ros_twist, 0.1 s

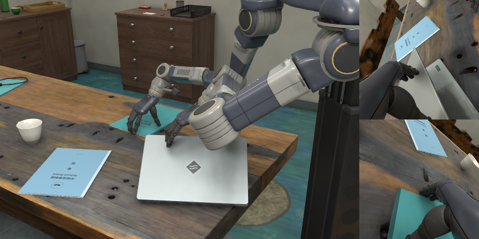R 393 -560 13, 2 -5 -100, 92 39 -1, 96, tips 17 -14 122, 21 106 124, 4 108 125, -13 107 122, -28 104 102. L 309 -173 130, 0 1 -100, -95 31 0, 96, tips 15 12 123, 21 -105 124, 4 -106 125, -13 -107 122, -28 -104 102. Camera 577 923 698, -20 -90 -40, -98 22 -1

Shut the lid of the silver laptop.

right_twist: {linear: {x: -0.020, y: -0.193, z: 0.015}, angular: {x: -0.04, y: -0.02, z: -0.63}}
right_gripper: {position: 0.096}
right_thumb: {thumb_x: 0.000, thumb_y: 0.000, thumb_z: 0.000}
right_index: {index_x: 0.000, index_y: 0.000, index_z: 0.000}
right_middle: {middle_x: 0.000, middle_y: 0.000, middle_z: 0.000}
right_ring: {ring_x: 0.000, ring_y: 0.000, ring_z: 0.000}
right_little: {little_x: 0.000, little_y: 0.000, little_z: 0.000}
left_twist: {linear: {x: -0.023, y: -0.072, z: -0.163}, angular: {x: 0.00, y: 0.00, z: 0.00}}
left_gripper: {position: 0.096}
left_thumb: {thumb_x: 0.000, thumb_y: 0.000, thumb_z: 0.000}
left_index: {index_x: 0.000, index_y: 0.000, index_z: 0.000}
left_middle: {middle_x: 0.000, middle_y: 0.000, middle_z: 0.000}
left_ring: {ring_x: 0.000, ring_y: 0.000, ring_z: 0.000}
left_little: {little_x: 0.000, little_y: 0.000, little_z: 0.000}
